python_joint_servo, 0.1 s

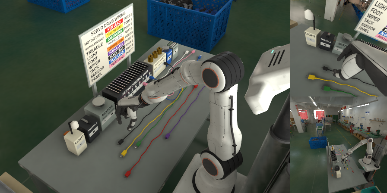R joints 20 7 132 -101 -22 111, 561 -73 100, 4 23 -97, 99 -16 0, 24, tips 21 34 177, 22 99 178, 9 61 105, -14 57 94, -30 55 85. Torso joints 516. Base. Camera -9 609 1095, 40 -62 -67, -84 -54 -1
arm.servo_j([0.358, 0.119, 2.307, -1.759, -0.377, 1.943])
arm.gripper.move(0.024)
arm.move_thumb(0.021, 0.034, 0.177)
arm.move_index(0.022, 0.099, 0.178)
arm.move_middle(0.009, 0.061, 0.105)
arm.move_ring(-0.014, 0.057, 0.094)
arm.move_little(-0.030, 0.055, 0.085)
torso.move(0.516)
base.move(0.000, 0.000, 0.000)

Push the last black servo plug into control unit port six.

arm.servo_j([0.351, 0.196, 2.293, -1.644, -0.438, 1.793])
arm.move_index(0.021, 0.098, 0.178)
arm.move_little(-0.030, 0.056, 0.085)
